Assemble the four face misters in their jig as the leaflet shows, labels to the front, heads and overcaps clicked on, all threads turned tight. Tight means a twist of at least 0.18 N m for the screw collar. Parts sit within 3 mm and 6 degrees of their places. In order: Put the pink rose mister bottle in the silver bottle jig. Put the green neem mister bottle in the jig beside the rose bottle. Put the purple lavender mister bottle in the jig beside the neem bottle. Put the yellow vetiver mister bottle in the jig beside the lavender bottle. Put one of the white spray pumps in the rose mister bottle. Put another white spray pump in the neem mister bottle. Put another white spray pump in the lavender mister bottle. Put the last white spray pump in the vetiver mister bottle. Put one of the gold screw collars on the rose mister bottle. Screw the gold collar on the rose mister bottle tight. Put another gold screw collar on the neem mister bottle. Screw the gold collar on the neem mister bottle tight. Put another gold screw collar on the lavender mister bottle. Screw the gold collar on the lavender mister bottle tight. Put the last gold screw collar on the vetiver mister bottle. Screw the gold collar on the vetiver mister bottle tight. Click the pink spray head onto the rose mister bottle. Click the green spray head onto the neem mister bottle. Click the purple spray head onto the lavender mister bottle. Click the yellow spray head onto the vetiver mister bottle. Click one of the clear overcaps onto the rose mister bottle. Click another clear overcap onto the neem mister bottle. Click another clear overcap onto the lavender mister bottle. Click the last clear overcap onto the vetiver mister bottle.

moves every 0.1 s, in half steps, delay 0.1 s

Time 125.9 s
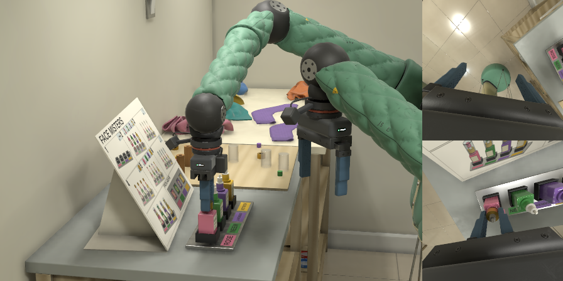C515 R496639622500600500542500591025e543541733 L549604558500600500459500591110e626606476

R502496502500614500500e522460453
R502496502500612502500
R504496503500614502500e527460446
R502496502500614500500
R502496500500610500500e530466442
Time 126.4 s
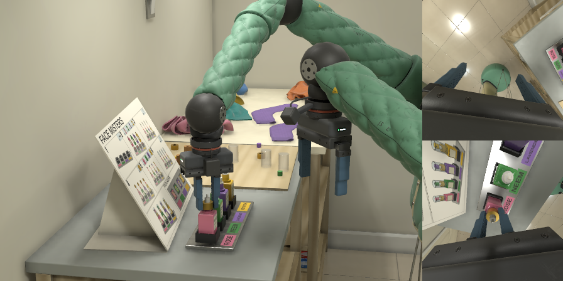C515 R496639623500600500599500513026e551528723 L549604558500600500459500591110e626606476

R502496502500572500500
hold
hold
hold
hold
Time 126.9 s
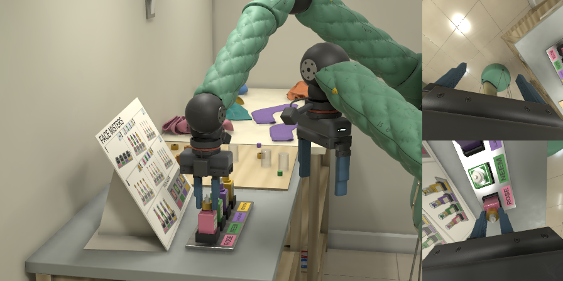C515 R496639622500600500596499472025e554525719 L549604558500600500459500591110e626606476

hold
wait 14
R502496502500502500511
hold
hold
hold
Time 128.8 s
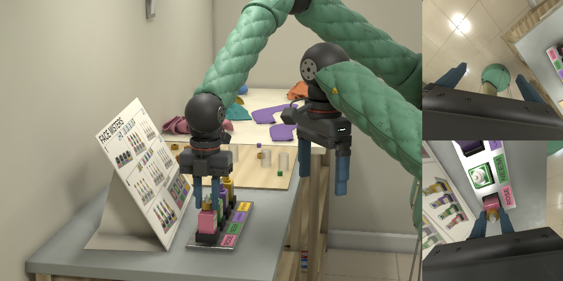C515 R495639622501600500596499471036e554525719 L549604558500600500459500591110e626606476

hold
R504470501
R504434501
R505406507500490502500e515478510
R508398515500476500506e515478521
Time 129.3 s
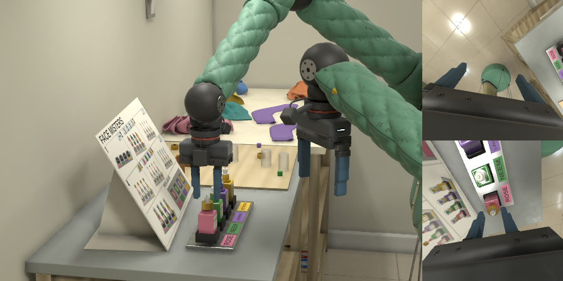C515 R496628623500600500596500473036e557520722 L549604558500600500459500591110e626606476

R517402533500460500500
R526412555500448500500
R534426576500438500500
R540448590500436500500e506500598
R544468600500432498500e507506607
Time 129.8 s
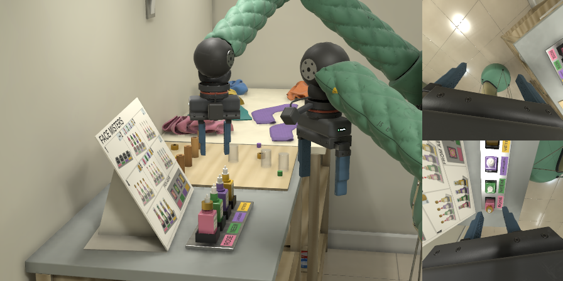C515 R502608638499600500598501520042e563515744 L549604558500600500459500591110e626605476

R548484603502434498500e505516606
R550498605502432498500e504528612
R549506607500432500500e508534613
R547512607500432498500e508540611
R548516603500434498500e511544605
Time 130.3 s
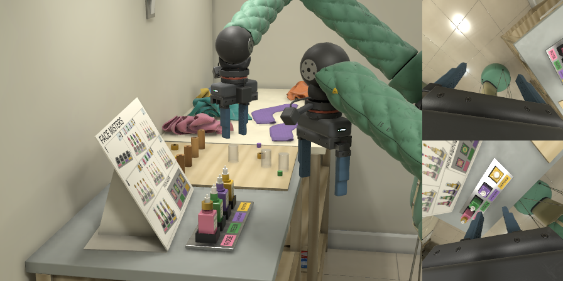C515 R515608664499600500569500573042e568520775 L549604558500600500459500591110e626606476

R546520603500434498500e514548604
R544522604500432500500e517554606
R538524605500434500500e522556603
R533526607502434500500e526560600
R529524610502432498500e533564599
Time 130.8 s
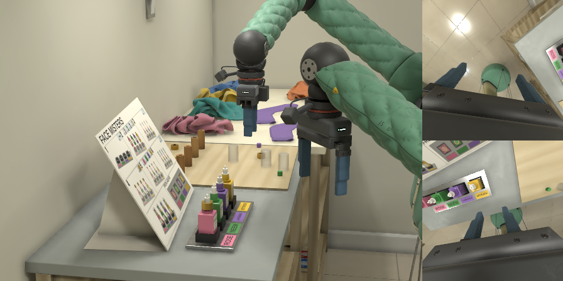C515 R525614691499600500516500599042e576532804 L549604558500600500459500591110e626606476

R527524610500432498500e539566598
R524522611500432498500e543566594
R523522609502434500500e548566591
R520522611502434500500e553566584
R518524610500434500500e560564579
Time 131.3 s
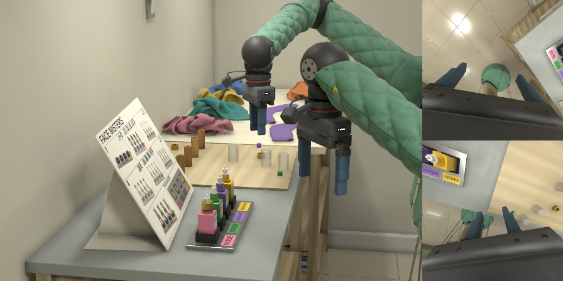C515 R531620720500600500456500590042e590549830 L549604558500600500459500591110e627606476

R516522610500432500500e565564575
R514524612500432500500e568566570
R514524614502432500500e571562562
R514522612502432500500e574558557
R513522609502434500500e573556550
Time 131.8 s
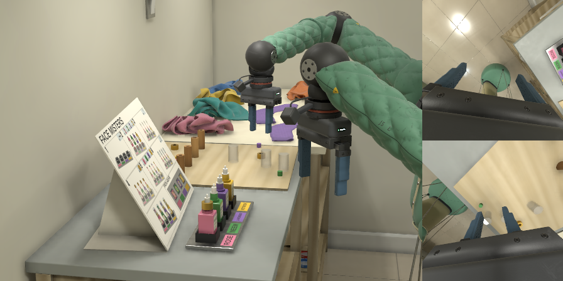C515 R534627748500600500412500548042e611566849 L549604558500600500459500591110e627606476

R510524611500434500500e573560546
R510524613500432500500e574556541
R510524613502432500500e573554536
R508528601502438500500e561544526
R506530586500444500500e551540521
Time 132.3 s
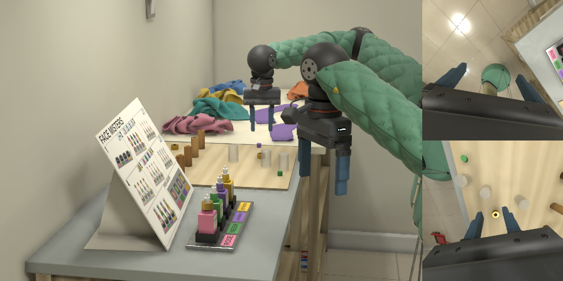C515 R537634776500600500400500491042e632580860 L549604558500600500459500591110e627606476

R506532562500456500500e536530514
R506530539502468500500
R503520517502482500500
hold
R502500500500498500500
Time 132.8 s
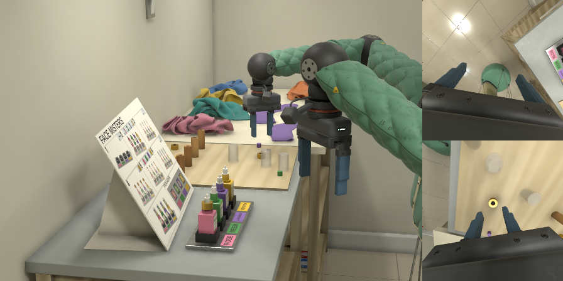C515 R537641786500600500406500466042e638585862 L549604558500600500459500591110e627606476

R502496500
hold
hold
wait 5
R502502500
R502516500
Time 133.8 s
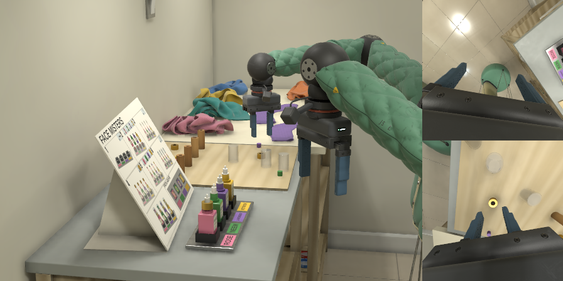C515 R537640786500600500406500466042e638585862 L549604558500600500459500591110e627606476

R500534500
R500552500
R500560500
R504556501e490508498
R504544501
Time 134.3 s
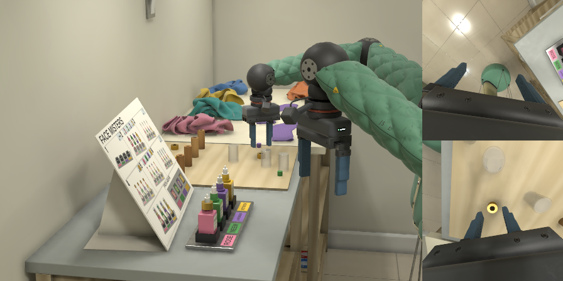C515 R537652786501600500406501466042e637588862 L549604558500600500459500591110e627606476

R502526500
R502516500
hold
hold
hold
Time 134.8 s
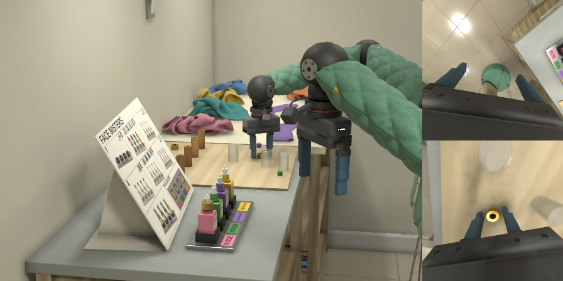C515 R537658786500600500406500466042e636589862 L549604558500600500459500591110e627606476

R502498500500500502460
R502498500500500500460
R502498502500500500460
R500498502500500500462
hold
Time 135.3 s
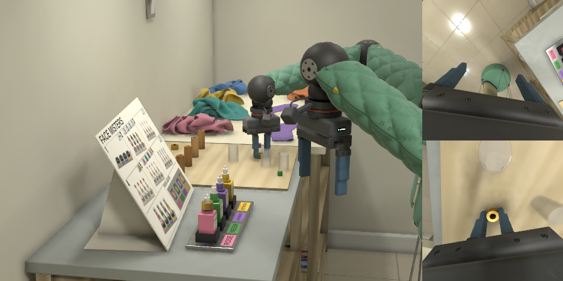C515 R537658786500600500406500466025e637589862 L549604558500600500459500591110e627606476

R502498500
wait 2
R502484500
R501466496500498500500
R496442477500490500500
R489428454500480500500
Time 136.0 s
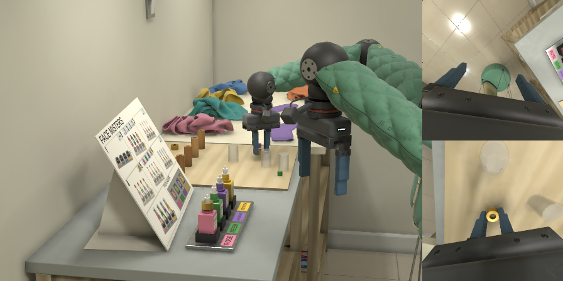C515 R537652784500600500407500464025e635588862 L549604558500600500459500591110e627606476

R484430424500466500500e433456477
R477446405500458500500e412452467
R475460393500452500500e401452460
R473468390498450500500e396460453
R475474391498450500500e397468449
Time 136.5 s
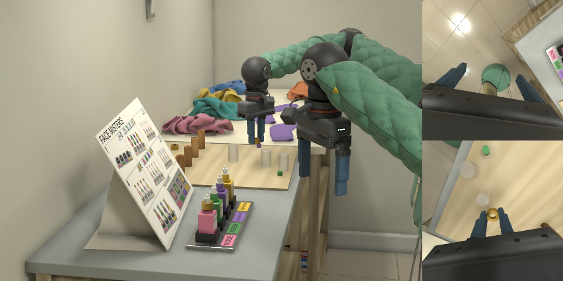C515 R530639760500600500427501432025e614576854 L549605558500600500459500591110e627606476

R476478389498450500500e396468442
R475480391500450502500e399474439
R475480391500450502500e399476433
R475480391498450500500e402480429
R474480388498448500500e403482423
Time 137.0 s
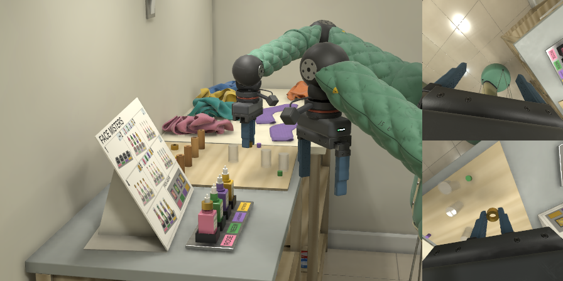C515 R523634730501600501465501406025e588568837 L549604558500600500459500591110e627606476

R473480390498450502500e408486420
R473480390500450502500e410488416
R476478389500448500500e411490411
R475480391498450500500e417494410
R475480391498450500500e422496406
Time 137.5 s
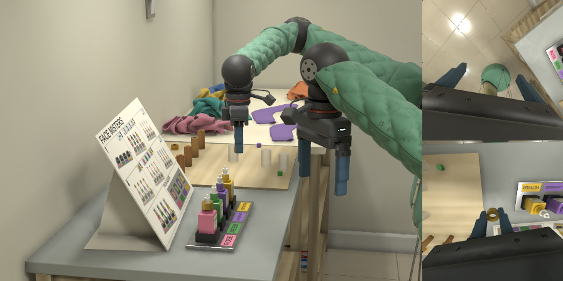C515 R515629701501600500510500401025e566564816 L549604558500600500459500591110e627606476

R475480391498450502500e427498403
R475478391500450502500e429502399
R473478390500450502500e432504396
R474480388500448500500e436506392
R473480390498450500500e443508391
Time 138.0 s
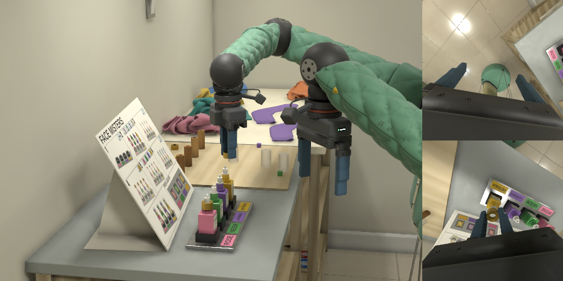C515 R507624672501600501553500415025e549563791 L549604558500600500459500591110e627606476

R474480388498450502500e447510390
R475480391498450502500e453510389
R478488399500454502500e459514394
R481498416500462500500e466520409
R487508441498470500500e474524435
